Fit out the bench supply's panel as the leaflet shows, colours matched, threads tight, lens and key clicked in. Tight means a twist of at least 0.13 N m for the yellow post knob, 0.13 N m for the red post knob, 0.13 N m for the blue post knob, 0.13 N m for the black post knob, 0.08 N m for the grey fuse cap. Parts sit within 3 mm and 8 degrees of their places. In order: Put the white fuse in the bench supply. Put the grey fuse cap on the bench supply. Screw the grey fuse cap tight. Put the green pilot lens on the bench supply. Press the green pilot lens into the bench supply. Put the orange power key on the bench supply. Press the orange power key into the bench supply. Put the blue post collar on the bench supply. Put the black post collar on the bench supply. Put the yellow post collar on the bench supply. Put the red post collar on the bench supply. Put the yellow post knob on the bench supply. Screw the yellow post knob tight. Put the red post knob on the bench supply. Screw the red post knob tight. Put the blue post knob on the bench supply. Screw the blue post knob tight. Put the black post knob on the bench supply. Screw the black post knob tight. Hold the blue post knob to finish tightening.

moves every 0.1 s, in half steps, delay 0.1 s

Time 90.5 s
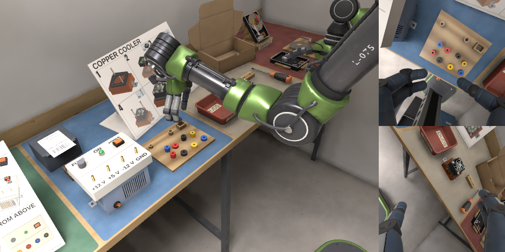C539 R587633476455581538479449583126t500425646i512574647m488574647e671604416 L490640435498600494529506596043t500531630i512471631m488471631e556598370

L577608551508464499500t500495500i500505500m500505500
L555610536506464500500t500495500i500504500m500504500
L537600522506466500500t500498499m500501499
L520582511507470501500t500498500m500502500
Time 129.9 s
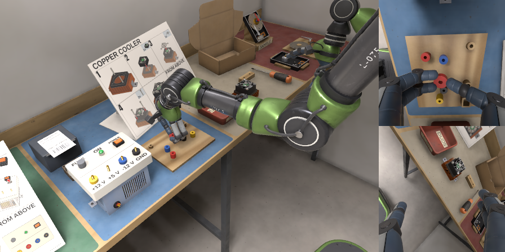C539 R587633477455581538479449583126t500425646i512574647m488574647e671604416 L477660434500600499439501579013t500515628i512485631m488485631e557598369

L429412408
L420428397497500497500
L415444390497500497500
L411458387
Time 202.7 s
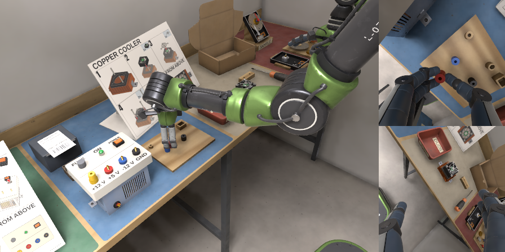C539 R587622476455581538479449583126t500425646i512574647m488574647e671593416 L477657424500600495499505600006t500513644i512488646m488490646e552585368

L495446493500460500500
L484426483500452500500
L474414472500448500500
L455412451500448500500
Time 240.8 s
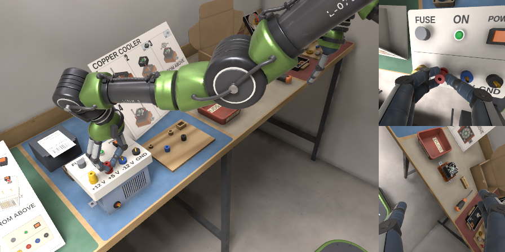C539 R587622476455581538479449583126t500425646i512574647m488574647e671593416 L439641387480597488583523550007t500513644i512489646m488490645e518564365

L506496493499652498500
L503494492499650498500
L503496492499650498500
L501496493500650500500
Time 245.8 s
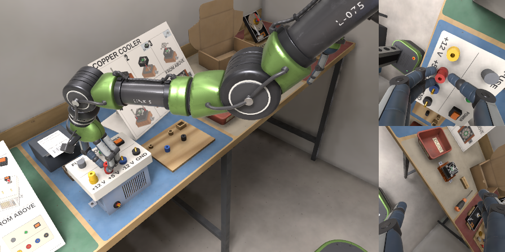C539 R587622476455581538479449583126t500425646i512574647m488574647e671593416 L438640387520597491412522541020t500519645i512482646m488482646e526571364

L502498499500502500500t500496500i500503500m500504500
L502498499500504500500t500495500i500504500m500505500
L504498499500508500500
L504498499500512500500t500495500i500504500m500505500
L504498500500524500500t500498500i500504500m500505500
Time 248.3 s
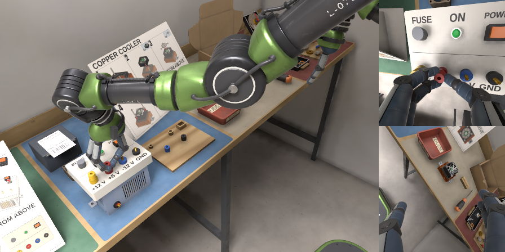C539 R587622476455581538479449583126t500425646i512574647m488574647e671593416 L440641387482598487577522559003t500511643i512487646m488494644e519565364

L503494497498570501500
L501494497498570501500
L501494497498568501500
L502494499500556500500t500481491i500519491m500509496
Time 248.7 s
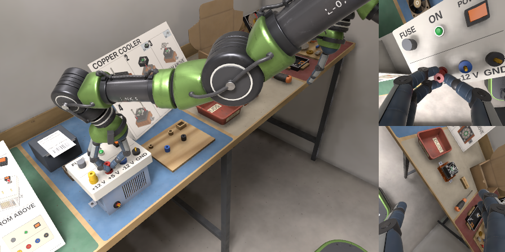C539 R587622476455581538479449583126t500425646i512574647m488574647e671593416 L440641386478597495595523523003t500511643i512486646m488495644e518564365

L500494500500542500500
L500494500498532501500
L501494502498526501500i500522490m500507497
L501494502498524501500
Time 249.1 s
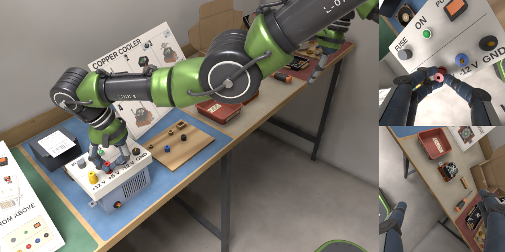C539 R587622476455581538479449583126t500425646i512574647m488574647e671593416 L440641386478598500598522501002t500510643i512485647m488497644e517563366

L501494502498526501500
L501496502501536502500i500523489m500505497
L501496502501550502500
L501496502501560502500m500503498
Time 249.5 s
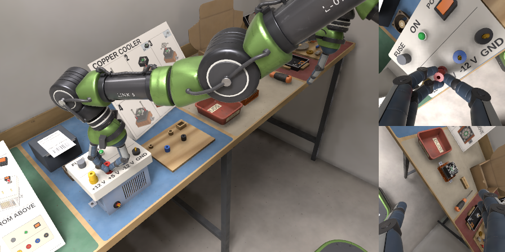C539 R587622476455581538479449583126t500425646i512574647m488574647e671593416 L440641385478598503597522488001t500510643i512485647m488498643e517562366

L501494502499564503500
L501494502499554503500
L499494503498542501500
L500496504498532501500i500524488m500500501
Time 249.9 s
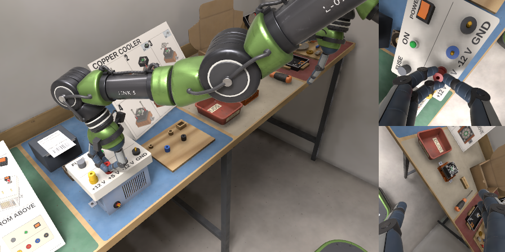C539 R587622476455581538479449583126t500425646i512574647m488574647e671593416 L440641385480597510587522457000t500509643i512485647m488500642e517563366

L504498500500496500500
Li500525488m500498502
hold
hold
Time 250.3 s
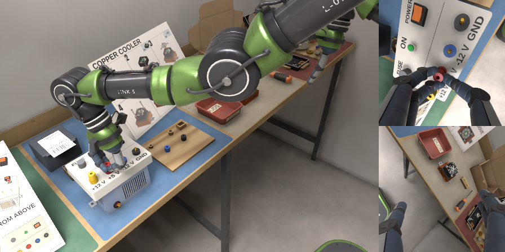C539 R587622476455581538479449583126t500425646i512574647m488574647e671593416 L440641385481598511586522454000t500508643i512485647m488499643e517563366

hold
L503498501499508503500
L503498501498516501500
L503498501498522501500t500484492i500526487
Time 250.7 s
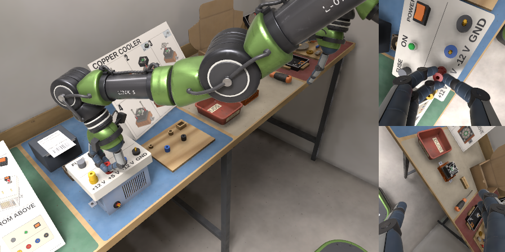C539 R587622476455581538479449583126t500425646i512574647m488574647e671593416 L440641385481598511587522455000t500508643i512485647m488499643e517563366

L503498501500524500500
L503498501500526500500
L502498499501526502500
L504496500500496500500i500527486m500497502
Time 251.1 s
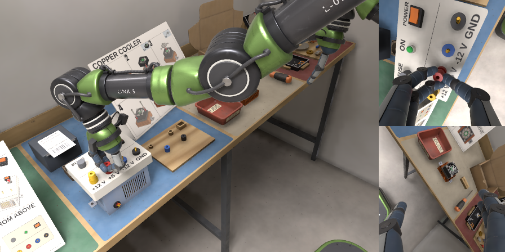C539 R587622476455581538479449583126t500425646i512574647m488574647e671593416 L439641385483598513581522445000t500508643i512484647m488500643e517563366

hold
hold
hold
hold
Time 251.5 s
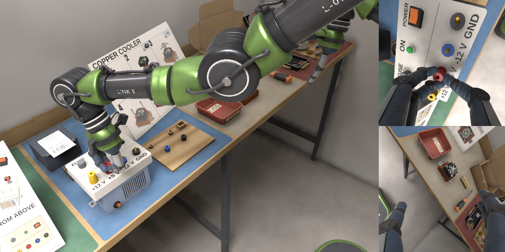C539 R587622476455581538479449583126t500425646i512574647m488574647e671593416 L440641385483598513582522448000t500508643i512485647m488499643e517563366

L501498504499500503500t500489495i500520491m500498501
L500496506498496505500t500497499i500506498m500499500
L501496508498488505500t500501500i500499500
L501496508497472503500t500502500i500498500m500497501
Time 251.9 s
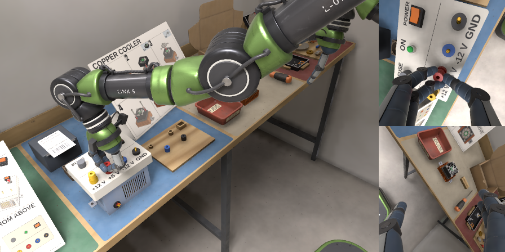C539 R587622476455581538479449583126t500425646i512574647m488574647e671593416 L439641385482598512583522449000t500509643i512484647m488500643e517563366

L502498510499436503500t500503500i500497500m500495501
L502498510499400503500t500504500i500496500m500492502
L502498510501372502500t500509501i500494499m500481503
L502498510501360502500t500510501i500498499m500476504
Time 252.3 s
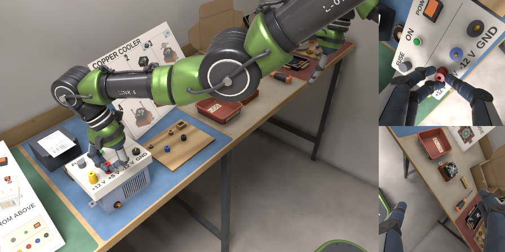C539 R587622476455581538479449583126t500425646i512574647m488574647e671593416 L439641386477597502597523488010t500515644i512480647m488497642e517563366

L502496510503356501500t500509501i500500499m500475504
L503498507502354499500t500503501m500485503
L503498503502354499500t500499501m500499501
L501496504503354501500i500501500m500505500
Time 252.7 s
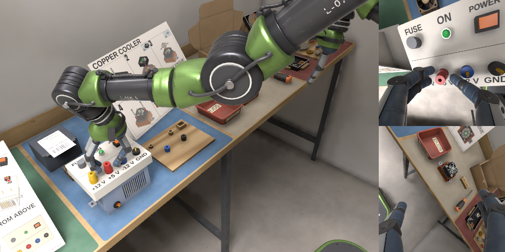C539 R587622477455581538479449583126t500425646i512574647m488574647e671593416 L439641387481597485577524559029t500522645i512479646m488474647e518564365

L501496502503356501500
L499496503503362501500
L501492502503398501500
L501484504
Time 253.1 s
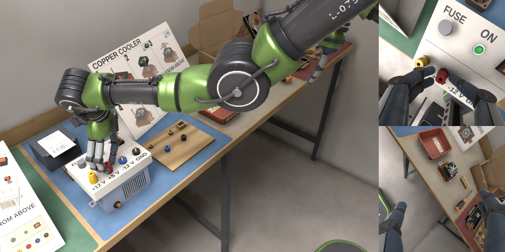C539 R587622476455581538479449583126t500425646i512574647m488574647e671593416 L438640387496597477517524596024t500521646i512480646m488479646e521567364

L504470500
L504458500
L504450499
L504452499
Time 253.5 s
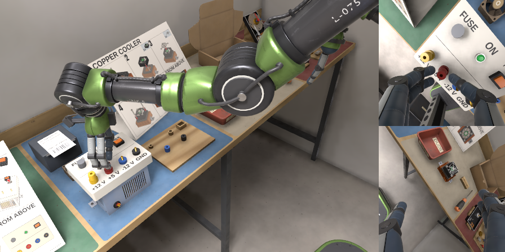C539 R587622477455581538479449583126t500425646i512574647m488574647e671593416 L438636387498597477507523597024t500521646i512480646m488479646e523569363

L504464499
hold
hold
hold
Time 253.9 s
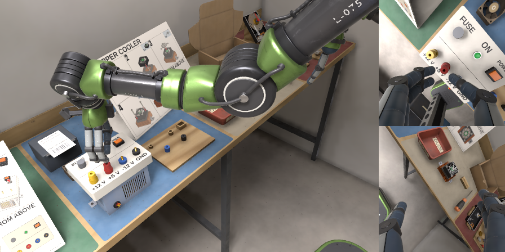C539 R587622476455581538479449583126t500425646i512574647m488574647e671593416 L439631387498597477507523597024t500521646i512480646m488479646e523569363

L503496501
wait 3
B496499500
B486498500
B476497500
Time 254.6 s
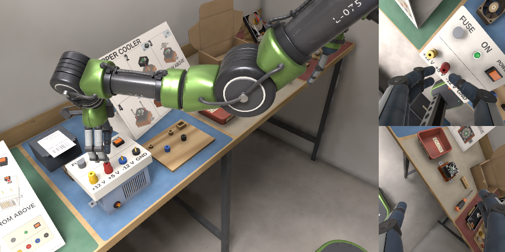C539 R588622476456581538478449583126t500425646i512574647m488574647e673593414 L439632387498597477507524597024t500521646i512480646m488479646e525569362

B475497500
B485498500
hold
hold
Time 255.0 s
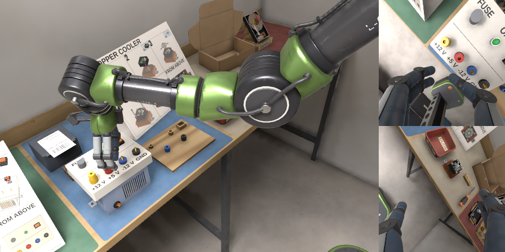C539 R595621468455580539479448583126t500425646i512574647m488574647e677593409 L446630379497597478507523597024t500521646i512480646m488479646e530570357

hold
hold
hold
hold
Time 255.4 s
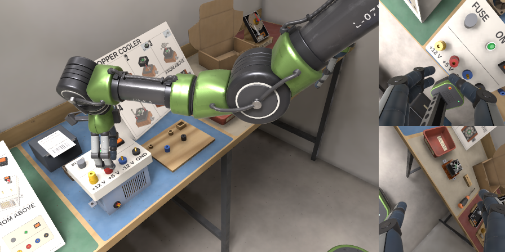C539 R592622471456581538478449583126t500425646i512574647m488574647e677593410 L443632382498597476507524597024t500521646i512480646m488479646e529569357

hold
hold
hold
hold
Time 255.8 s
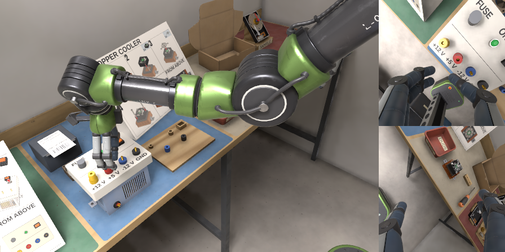C539 R593621470455581539479449583126t500425646i512574647m488574647e677593409 L445631380498597477507523597024t500521646i512480646m488479646e529569357

hold
hold
hold
L512496508503496501500
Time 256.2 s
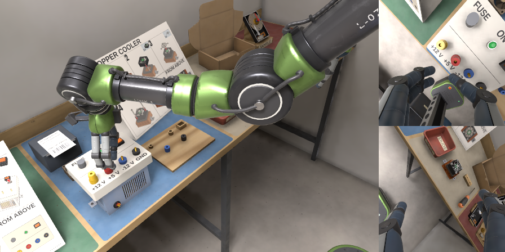C539 R593622470456581538479449583126t500425646i512574647m488574647e677593410 L444631381498597477507523597024t500521646i512480646m488479646e529569357

R504498499 L518496523504490500500
L526498543504484500500
L533500560506478500500
L543502580506476500500
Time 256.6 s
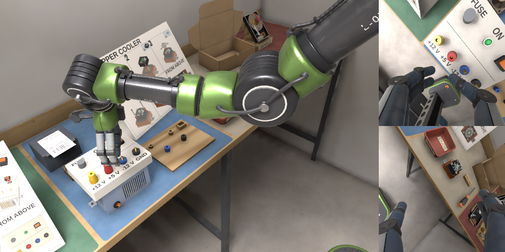C539 R593622470455581538479449583126t500425646i512574647m488574647e677593410 L447631386499598479500521598024t500521646i512480646m488479646e531571358

L553506595509474501500
L561510605509474501500
L566516611509474501500
L567524613509474501500
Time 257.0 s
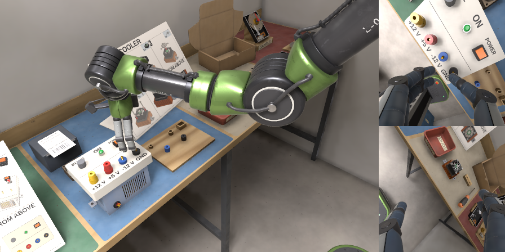C539 R593622470455581538479449583126t500425646i512574647m488574647e677593410 L454632399502598482488518598024t500521646i512480646m488479646e536574362

L564534612509474501500
L563546608510474503500
L559558604510474503500
L554574592510474503500
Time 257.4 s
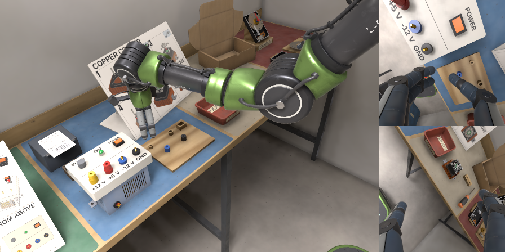C539 R593622470455581538479449583126t500425646i512574647m488574647e677593410 L465639419503599488473513595024t500521646i512480646m488479646e544577368

L547586580508474503500
L536592559508474503500
L526588539509476505500
L515574520509478505500
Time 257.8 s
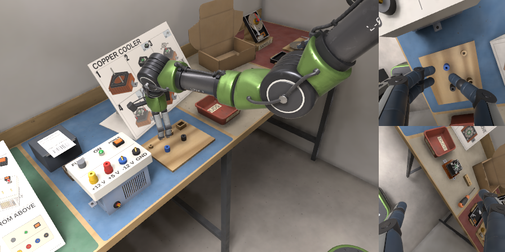C539 R593622470455581538479449583126t500425646i512574647m488574647e677593410 L471653430504600492459509591024t500521646i512480646m488479646e547578372

L510556509508482503500
L505534502505488502500
L504516500
hold
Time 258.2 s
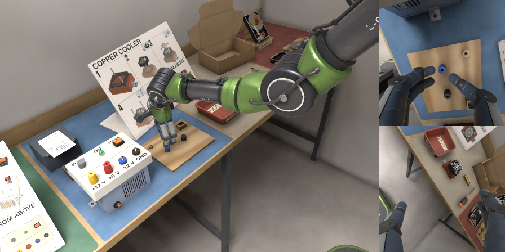C539 R593622470455581538479449583126t500425646i512574647m488574647e677593410 L472661431503600495452505588024t500521646i512480646m488479646e547578372

hold
hold
L502508499
L500516500499498503500
L500526500
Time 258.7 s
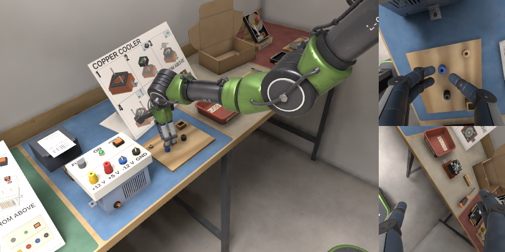C539 R593622470455581538479449583126t500425646i512574647m488574647e677593410 L472661432503600496452505588024t500521646i512480646m488479646e547578372

L500530500
L502528499500500500500
L502526499
L504518499
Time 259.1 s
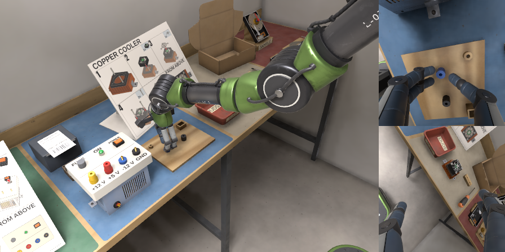C539 R593622470455581538479449583126t500425646i512574647m488574647e677593410 L472666432502600495451505587024t500521646i512480646m488479646e545575374

L502512499
hold
hold
hold
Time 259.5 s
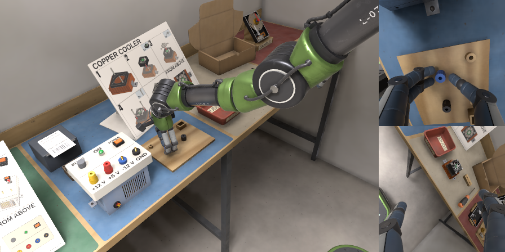C539 R593622470455581538479449583126t500425646i512574647m488574647e677593410 L472669432502600495451505587024t500521646i512480646m488479646e543574375

hold
Lt500495500i500504500m500504500
hold
Lt500495500i500505500m500504500
Lt500495500i500505500m500504500
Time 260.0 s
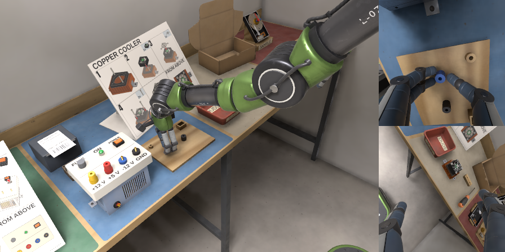C539 R593622470455581538479449583126t500425646i512574647m488574647e677593410 L472669432502600495451505587017t500517646i512483646m488482646e543574375

Lt500495500i500504500m500504500
Lt500495500i500505500m500504500
Li500505500m500505500
Lt500498499i500501500m500501500
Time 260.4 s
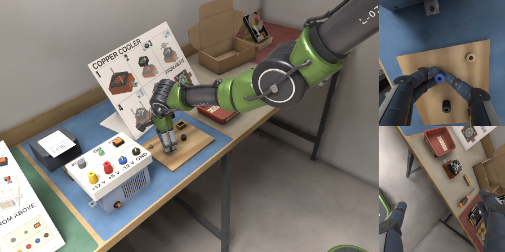C539 R593622470455581538479449583126t500425646i512574647m488574647e677593410 L472669432502600495451505587009t500513646i512487647m488486647e543574375

Lt500494497i500504498m500504498
Lt500489495i500507497m500507497
Lt500487494i500510496m500509496
hold
